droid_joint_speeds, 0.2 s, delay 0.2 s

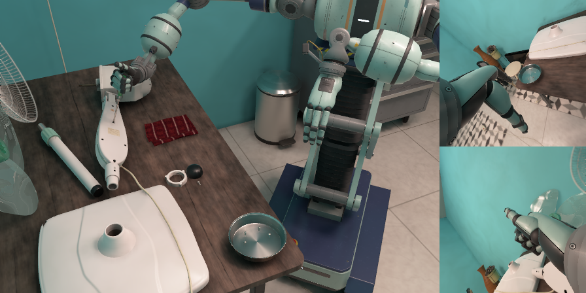R joints -11 90 -24 81 69 51 95, 534 -577 248, 70 71 -1, 67 -65 37, 0, tips 68 94 80, 22 39 60, 5 38 58, -12 34 51. L joints 92 14 -81 107 56 -98 87, 516 -41 253, 0 0 -100, -100 0 0, 96, tips 15 12 123, 21 -106 124, 4 -106 125, -13 -107 122. Torso joints 349. Camera 1496 97 982, -71 -29 -64, -38 93 0

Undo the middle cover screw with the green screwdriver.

[0.18, -0.11, -0.02, -0.22, -0.69, 0.06, 0.54, 1.00, 0.000, 0.000, 0.000, 0.000, 0.000, 0.000, 0.000, 0.000, 0.000, 0.000, 0.000, 0.000, 0.00, 0.00, 0.00, 0.00, 0.00, 0.00, 0.00, 0.00, 0.000, 0.000, 0.000, 0.000, 0.000, 0.000, 0.000, 0.000, 0.000, 0.000, 0.000, 0.000, 0.000]
